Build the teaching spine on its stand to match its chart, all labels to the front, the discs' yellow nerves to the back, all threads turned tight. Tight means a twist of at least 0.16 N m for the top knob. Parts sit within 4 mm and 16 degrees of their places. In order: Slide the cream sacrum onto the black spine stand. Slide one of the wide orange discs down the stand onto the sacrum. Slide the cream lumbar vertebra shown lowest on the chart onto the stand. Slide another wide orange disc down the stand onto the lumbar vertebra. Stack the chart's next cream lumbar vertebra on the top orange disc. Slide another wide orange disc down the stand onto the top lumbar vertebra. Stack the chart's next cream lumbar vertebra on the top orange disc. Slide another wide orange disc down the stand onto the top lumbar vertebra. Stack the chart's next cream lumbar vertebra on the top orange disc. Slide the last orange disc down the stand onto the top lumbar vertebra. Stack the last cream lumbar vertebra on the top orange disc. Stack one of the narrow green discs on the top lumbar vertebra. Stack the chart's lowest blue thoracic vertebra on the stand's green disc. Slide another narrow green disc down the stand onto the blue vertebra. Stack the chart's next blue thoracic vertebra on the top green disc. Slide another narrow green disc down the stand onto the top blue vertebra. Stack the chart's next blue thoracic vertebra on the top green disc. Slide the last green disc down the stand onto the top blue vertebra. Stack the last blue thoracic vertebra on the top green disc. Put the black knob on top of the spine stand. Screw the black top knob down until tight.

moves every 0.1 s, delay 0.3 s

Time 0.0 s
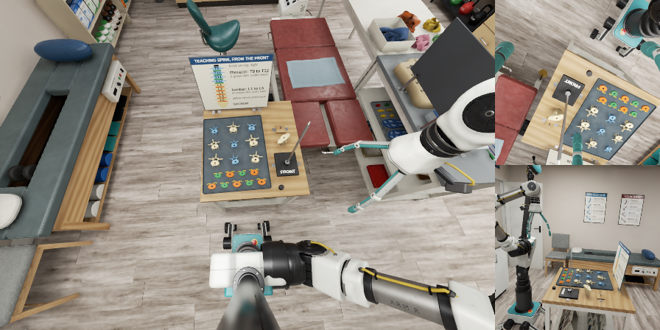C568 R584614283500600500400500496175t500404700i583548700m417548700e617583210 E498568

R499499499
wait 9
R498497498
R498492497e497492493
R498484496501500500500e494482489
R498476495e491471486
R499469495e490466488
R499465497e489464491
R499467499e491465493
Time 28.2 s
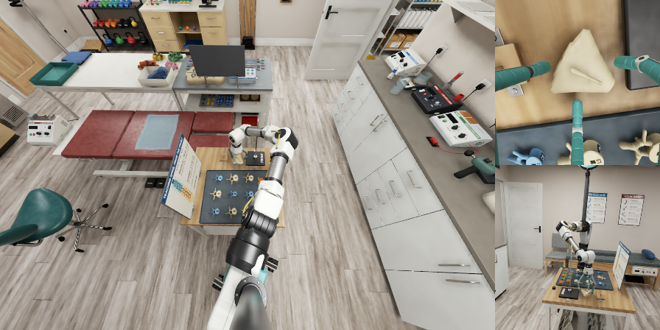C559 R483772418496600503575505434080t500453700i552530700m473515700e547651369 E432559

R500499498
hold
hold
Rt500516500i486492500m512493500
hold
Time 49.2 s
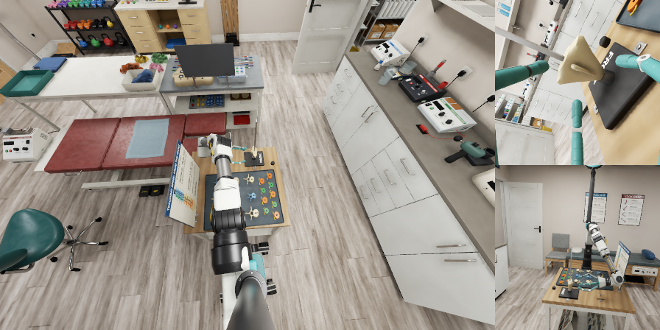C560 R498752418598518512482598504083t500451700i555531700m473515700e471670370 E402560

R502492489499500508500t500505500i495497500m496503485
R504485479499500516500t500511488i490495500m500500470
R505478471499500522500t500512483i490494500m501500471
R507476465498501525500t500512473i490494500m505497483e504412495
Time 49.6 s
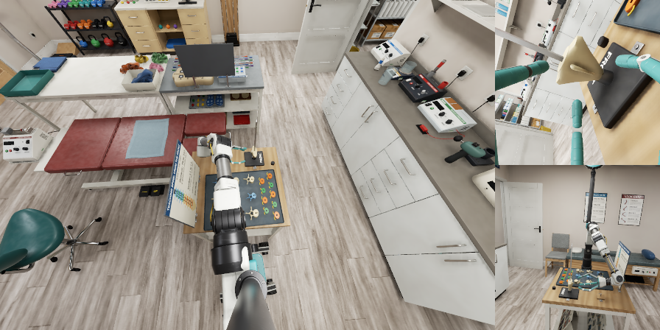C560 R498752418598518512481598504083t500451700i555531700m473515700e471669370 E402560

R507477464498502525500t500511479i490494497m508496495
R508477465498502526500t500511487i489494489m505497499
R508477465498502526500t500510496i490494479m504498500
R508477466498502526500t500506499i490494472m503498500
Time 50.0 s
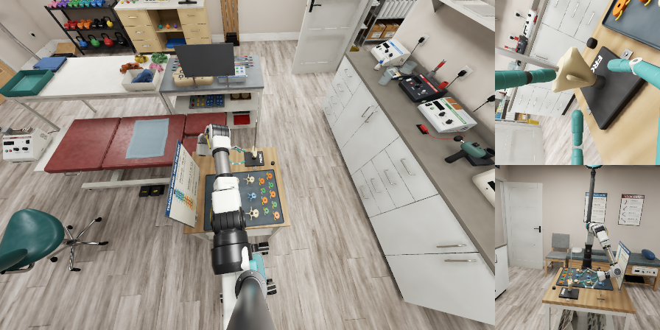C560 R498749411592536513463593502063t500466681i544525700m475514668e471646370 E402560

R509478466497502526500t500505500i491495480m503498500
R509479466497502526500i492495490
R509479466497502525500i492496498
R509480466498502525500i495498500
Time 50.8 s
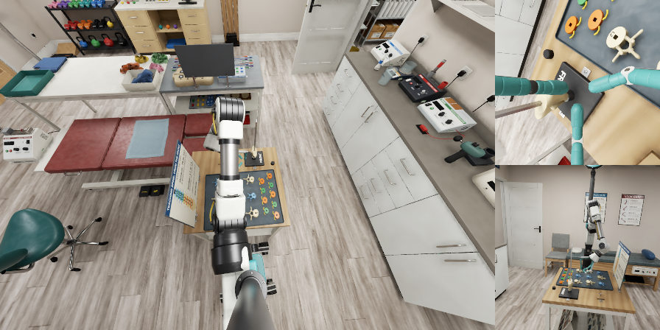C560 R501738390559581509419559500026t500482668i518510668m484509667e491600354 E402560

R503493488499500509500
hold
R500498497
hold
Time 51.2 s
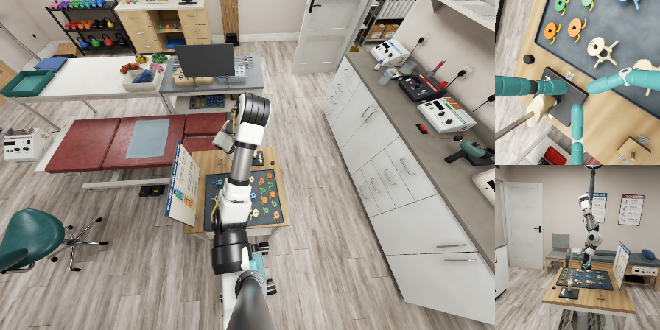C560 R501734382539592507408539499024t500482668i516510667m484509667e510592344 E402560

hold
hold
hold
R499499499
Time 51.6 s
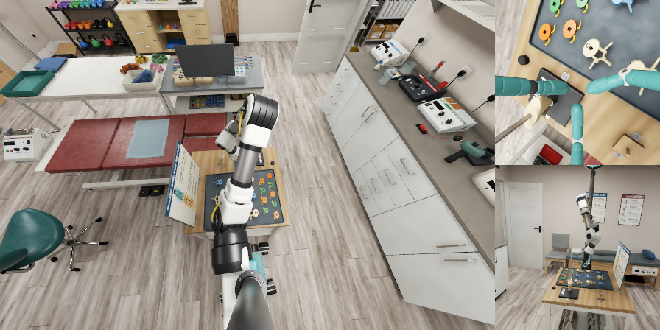C560 R501734381535593506406535499024t500482668i516509667m484509667e514591342 E402560

hold
hold
R499499499
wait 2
Ri493496504m507496504
hold
Ri493496504m507496504
Ri495497504m506497504
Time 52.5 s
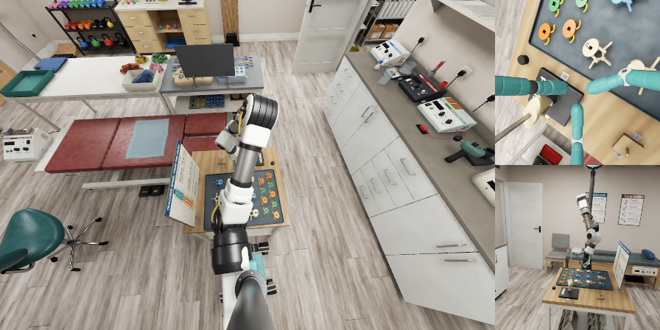C560 R501734381535593506407535499024t500482668i516509668m484509667e513591342 E402560

Ri498498505m503498505
Ri500500505m500500505
Ri503501506m497502506
Ri504502506m496502506
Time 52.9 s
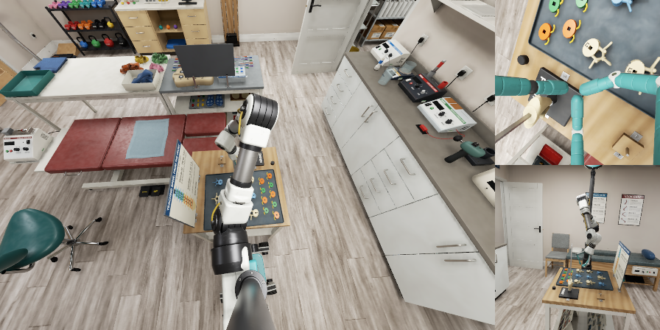C560 R501734381535593506407535499011t500482668i507505674m493504674e513591342 E402560

Ri504503506m496503506
Ri505503505m495503505
Ri505503505m495503505
Ri505503505m495503505
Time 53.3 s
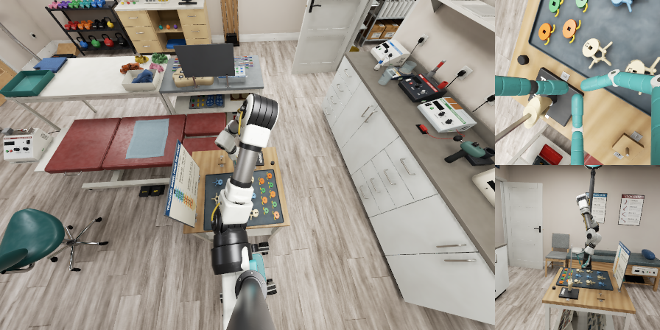C560 R501734381535593506407535499016t500482668i511506682m489506682e513591342 E402560

Ri505503505m495503505
Ri505503505m495503505
R500497498i506503505m495503505e495501505
R500493498i506503504m494503504e483491504
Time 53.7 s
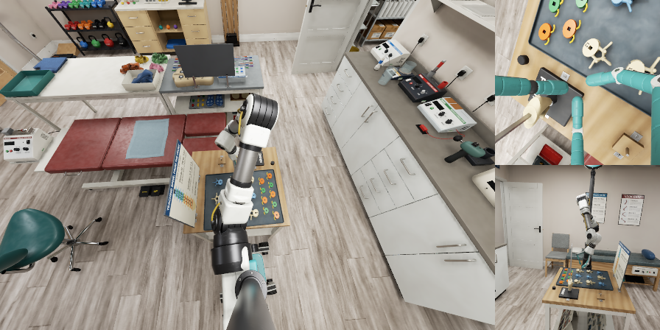C560 R501734381535593506407535499026t500482668i517510689m483510688e513591342 E402560

R500485498i506504504m494503504e472479503
R500476499i506504504m494504504e466469501
R499468499i506504504m494504504e466463498
R500465499i505502503m495503503e470463497
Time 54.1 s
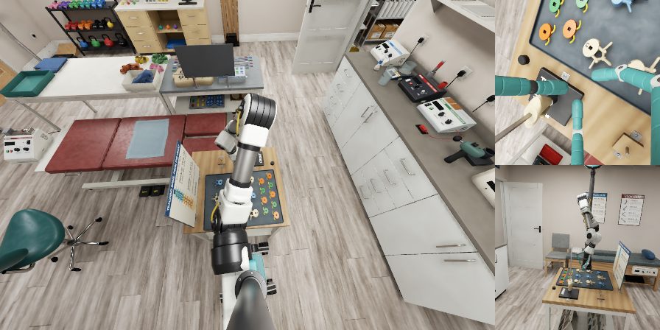C560 R501734380535593506407536499037t500482668i525514695m476514695e512591342 E402560

R500467499e475466499
R500468499i501500500e478468500
R500470499e480471502
R500471499e480472502
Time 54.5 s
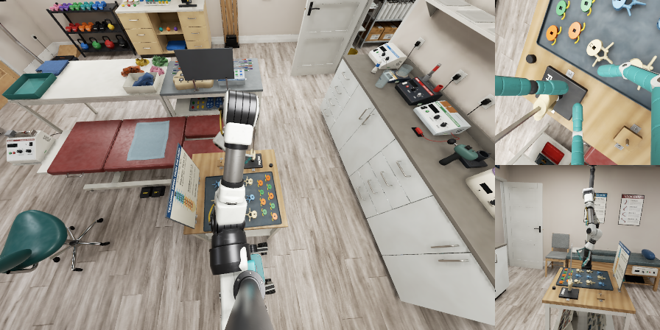C560 R499733380536593506407536499049t500482668i532519700m468519699e499587340 E402560

R500472498e481474503
R500472498e481474503
R500471499e480473502
R500470499e477473501
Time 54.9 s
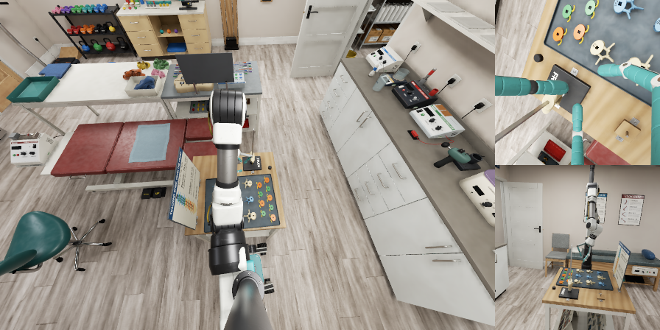C560 R498732380535593506407536499050t500482668i533519699m467519700e491584338 E402560

R500473499e475476503
R500480498e474481506
Re477491506
R500495499
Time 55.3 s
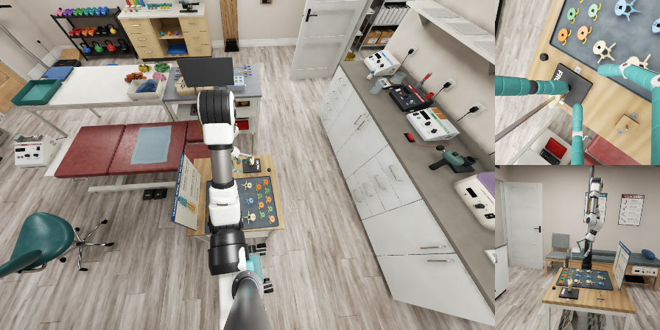C560 R497732380536593506407536499050t500482668i533519699m467519700e484584337 E402560

hold
hold
hold
hold
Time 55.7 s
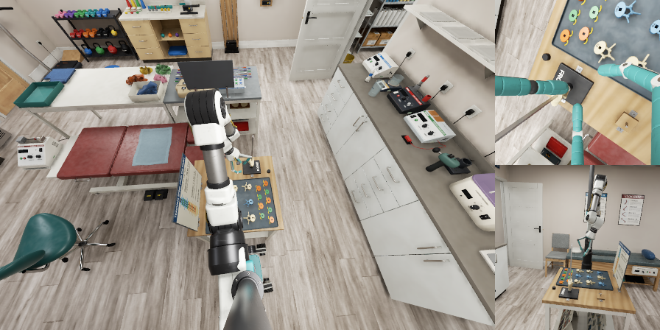C560 R497734380536593506407536499050t500482668i533519699m467519700e476583337 E402560

hold
B500501496
B499502485
B499504469
B498507453
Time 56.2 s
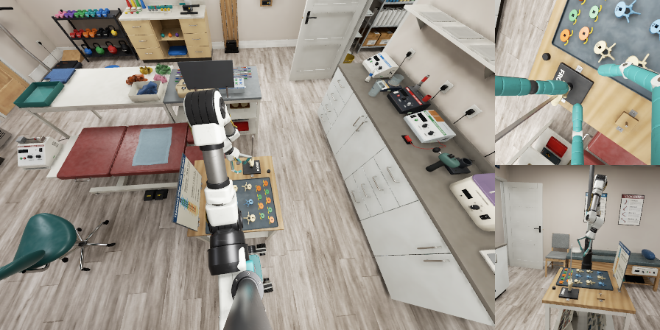C560 R497734380535593506407536499050t500482668i533519699m467519700e475583337 E402560

B498509441
B497510432
B497511427
B496512425
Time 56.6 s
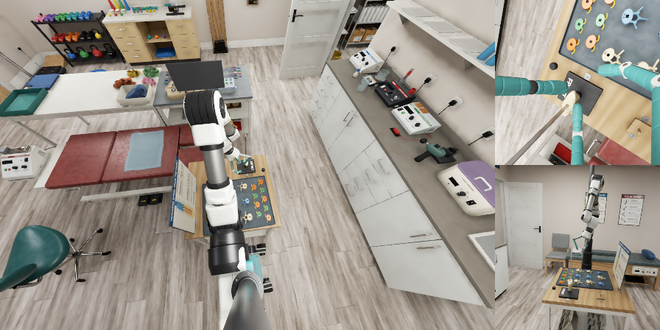C560 R498734379536593506407536499050t500482668i533519699m467519700e476583336 E402560

B497511427
B497510432
B498508442
B498506455
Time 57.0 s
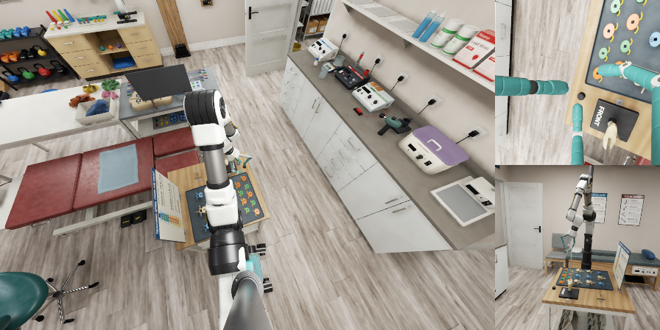C560 R497734379535593506406535499050t500482668i533519699m467519700e476583336 E402560

B499504470
B499502486
hold
hold
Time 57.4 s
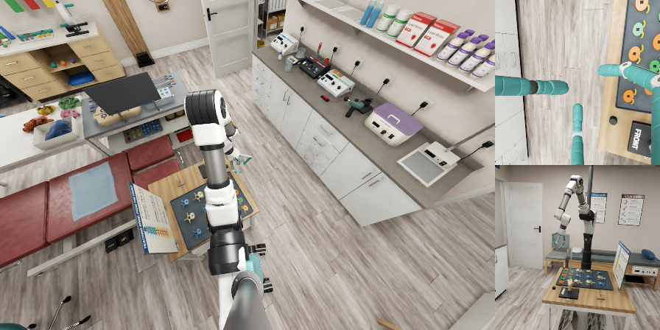C560 R497734380535593506406535499050t500482668i533519699m467519700e475583338 E402560

hold
hold
hold
E507501
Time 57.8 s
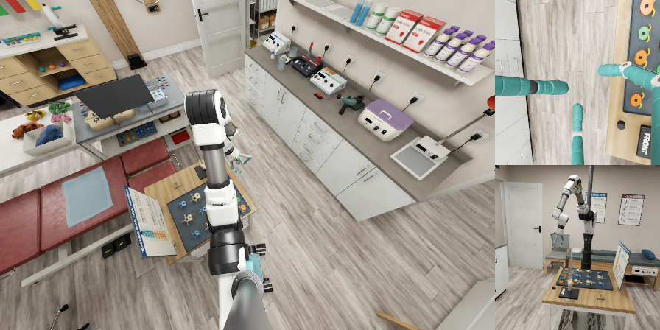C560 R497734380535593506406535499050t500482668i533519699m467519700e476583338 E402560

E530502
E562504
E590506
E600506
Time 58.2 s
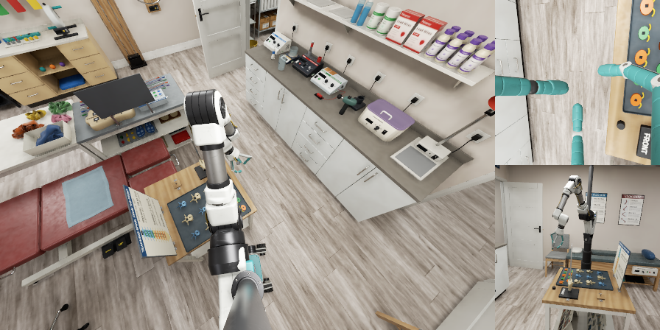C560 R498734380535593506407536499050t500482668i533519699m467519700e476583337 E402560

E587505
E556503
hold
hold
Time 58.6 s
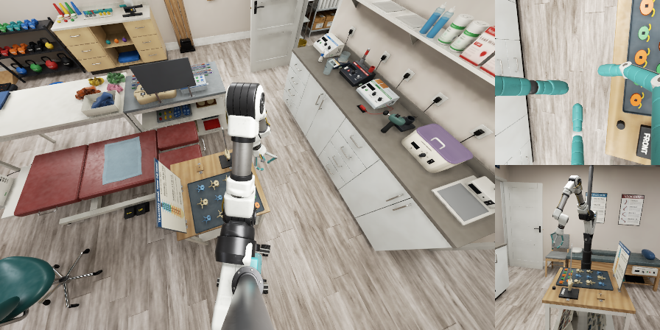C561 R542734376536593495411536527050t500482668i533519699m467519700e509583341 E420561

hold
hold
hold
hold
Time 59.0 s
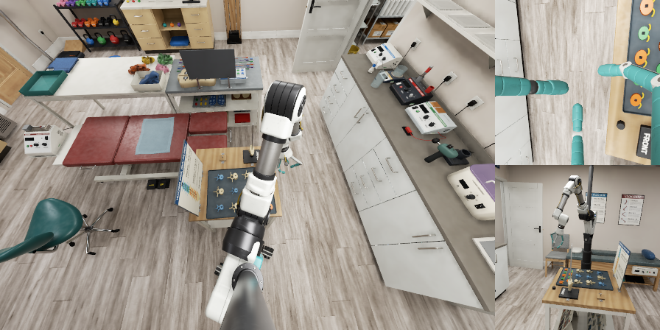C562 R569733366534593488417536544050t500482668i533519699m467519700e530582339 E431561

hold
R498501498499499500500
R494504495497498500500
R488508491494495501500
R481513486490492501500e498514517
R475517481486489501500e497519522
R471521475482486501500e495524527
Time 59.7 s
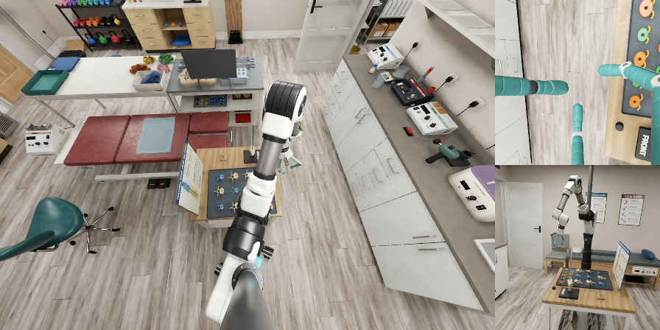C562 R569734365534593487417536542050t500482668i533519699m467519700e530583340 E431561

R467524469479484501500e493528531
R464526462476481501500e492534534
R463526456473479502500e492539536
R465525451471477502500e493544537
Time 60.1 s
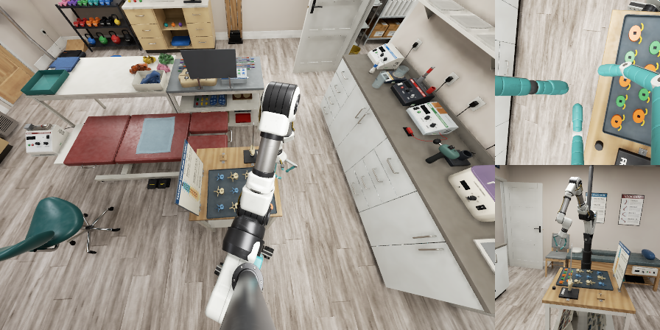C562 R561740359535591477412541525050t500482668i533519699m467519700e528587345 E431561

R467524448470475502500e494549537
R470522447469474502500e496553536
R472519448469473502500e498558535
R475516450470472502500e501561532
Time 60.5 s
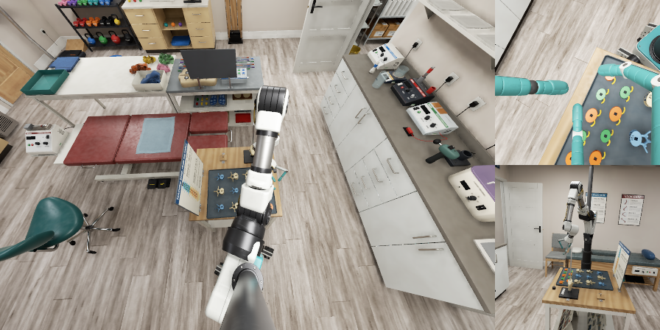C562 R550748344542582460410542491050t500482668i533519699m467519700e524597355 E431561

R478514454472472503500e504563528
R480513459474472504500
R482512465477473505500
R483512472480475505500
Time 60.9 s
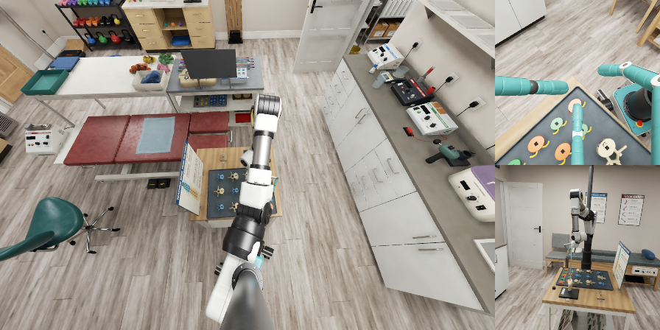C562 R542753326555567449418530451050t500482668i533519699m467519700e522614366 E431561

R483512479484477506500
R484513486487479506500
R484513492491481507500e524555501
R485512498495484507500e526549497
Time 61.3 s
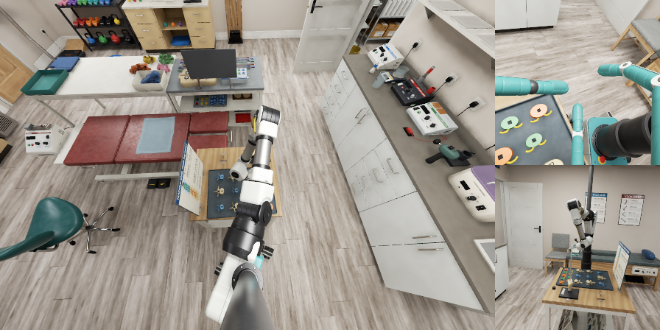C562 R537757316567557452436510424050t500482668i533519699m467519700e525635373 E431561

R486511503498486507500e526542493
R487509508501489506500e526538492
R490508511503491505500e526535491
R492506514505494504500e526528489
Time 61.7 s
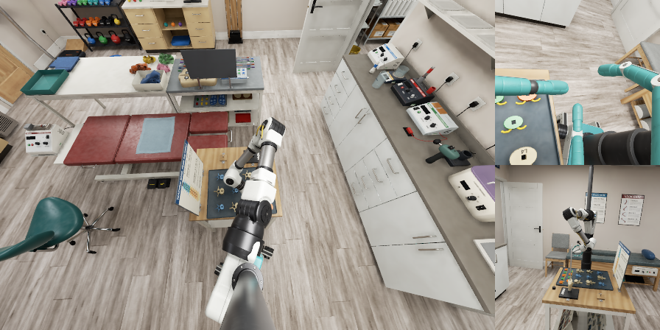C562 R533761314572557460453498412050t500482668i533519699m467519700e533654374 E431561

R496504515505496503500e525525487
R498502515506497502500e523519488
R499501514506498501500e522516489
R500500513506499500500e518514490
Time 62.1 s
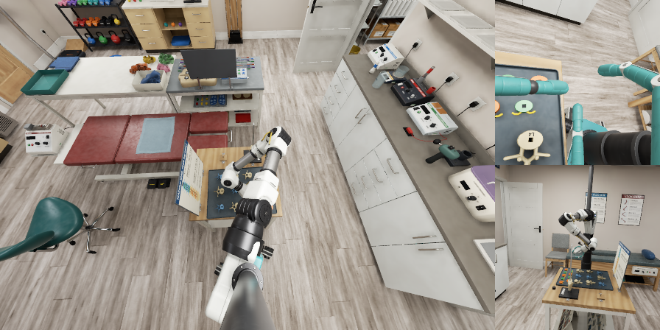C562 R529764319572562469462497408050t500482668i533519699m467519700e542666371 E431561

R501499510505500500500e517510491
R502499508504500500500e513508492
R501499504503500500500e510504495
hold
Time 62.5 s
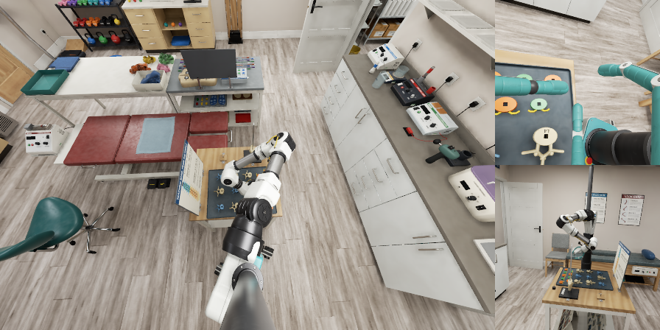C562 R529765324571565474464503407050t500482668i533519699m467519700e549671368 E431561

hold
hold
hold
hold
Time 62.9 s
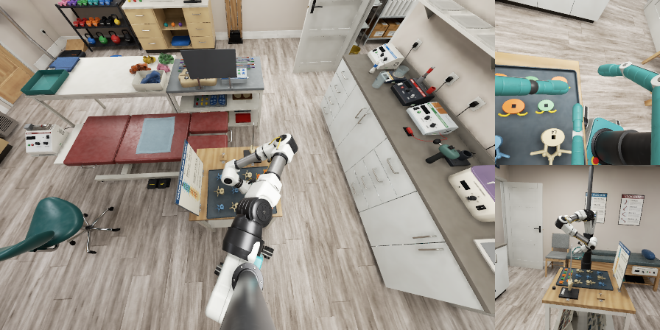C562 R529765326571566476463505407050t500482668i533519699m467519700e552673366 E431561

R500500498
hold
R501500498
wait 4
R498500499
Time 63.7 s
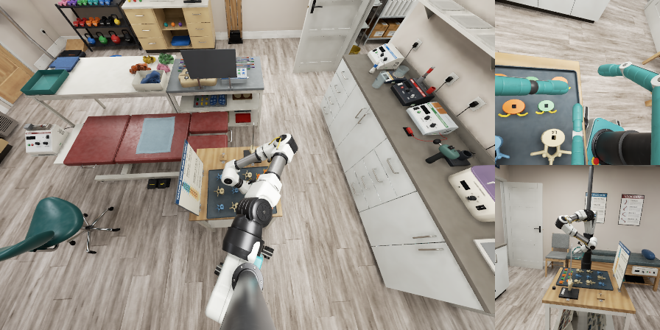C562 R529765326571566476463506407050t500482668i533519699m467519700e552673366 E431561

R495503501501502502500
R487507505501504505500
R478513511502508509500
R469517519503511514500e519518485
R462520528504515518500e527525478
